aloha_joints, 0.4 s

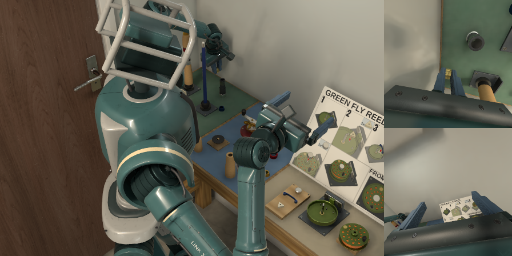R joints 51 48 -3 137 -106 67 31, 410 -155 555, 72 69 -7, 68 -72 -14, 110. L joints 32 95 -70 73 -87 44 -77, 284 725 79, 9 26 -96, -85 -48 -21, 13. Torso joints 461. Base. Camera 118 -1100 1336, 2 76 -65, 100 -7 -4
[0.553, 1.660, -1.227, 1.266, -1.521, 0.776, -1.336, 0.12, 0.889, 0.844, -0.050, 2.396, -1.843, 1.174, 0.547, 1.00, 0.461, 0.000, 0.000, 0.000]

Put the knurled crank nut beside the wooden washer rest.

[0.565, 1.703, -1.196, 1.340, -1.554, 0.821, -1.279, 0.00, 0.886, 0.846, -0.045, 2.397, -1.840, 1.174, 0.546, 1.00, 0.461, 0.000, 0.000, 0.000]
